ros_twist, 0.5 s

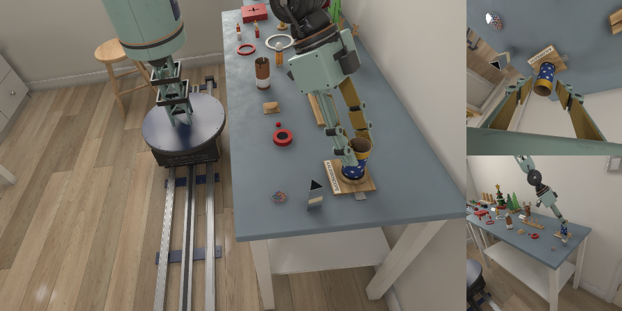R 615 -853 102, 32 -44 -84, 69 72 -11, 68. Base. Camera 390 -1290 628, -7 65 -75, 99 -4 -14

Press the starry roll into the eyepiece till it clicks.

twist: {linear: {x: 0.004, y: -0.010, z: 0.052}, angular: {x: 0.53, y: 0.44, z: -0.07}}
gripper: {position: 0.068}
cmd_vel: {linear: {x: 0.000, y: 0.000}, angular: {z: 0.000}}
